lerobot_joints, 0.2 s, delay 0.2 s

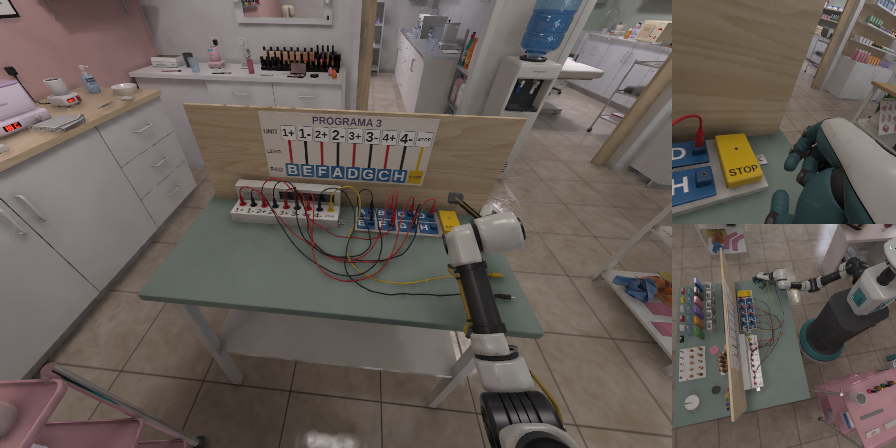R joints 31 22 97 -9 -72 58, 616 -428 95, 45 0 -89, 57 -77 28, 11, tips 17 29 106, 17 65 108, 7 44 74, -10 40 66, -21 39 60. Torso joints 244. Base. Head -6 35. Camera 142 -13 567, 74 -8 -67, -10 -99 1
{"j1.pos": 30.9, "j2.pos": 21.7, "j3.pos": 97.0, "j4.pos": -8.8, "j5.pos": -71.6, "j6.pos": 57.5, "grip.pos": 11, "thumb_x.pos": 17.3, "thumb_y.pos": 28.6, "thumb_z.pos": 106.3, "index_x.pos": 17.4, "index_y.pos": 65.4, "index_z.pos": 107.9, "middle_x.pos": 6.5, "middle_y.pos": 43.8, "middle_z.pos": 74.1, "ring_x.pos": -10.1, "ring_y.pos": 40.1, "ring_z.pos": 65.9, "little_x.pos": -21.1, "little_y.pos": 38.7, "little_z.pos": 59.9, "t1.pos": 244.0, "forward.pos": 0.0, "left.pos": 0.0, "turn_left.pos": 0.0, "pan.pos": -5.8, "tilt.pos": 34.6}

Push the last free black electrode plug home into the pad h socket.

{"j1.pos": 20.8, "j2.pos": 34.9, "j3.pos": 108.6, "j4.pos": 6.7, "j5.pos": -79.4, "j6.pos": 37.2, "grip.pos": 12, "thumb_x.pos": 17.3, "thumb_y.pos": 28.6, "thumb_z.pos": 106.3, "index_x.pos": 17.5, "index_y.pos": 65.1, "index_z.pos": 108.1, "middle_x.pos": 6.6, "middle_y.pos": 43.7, "middle_z.pos": 73.8, "ring_x.pos": -10.2, "ring_y.pos": 40.1, "ring_z.pos": 65.7, "little_x.pos": -20.7, "little_y.pos": 38.6, "little_z.pos": 60.0, "t1.pos": 244.0, "forward.pos": 0.0, "left.pos": 0.0, "turn_left.pos": 0.0, "pan.pos": -5.8, "tilt.pos": 34.6}
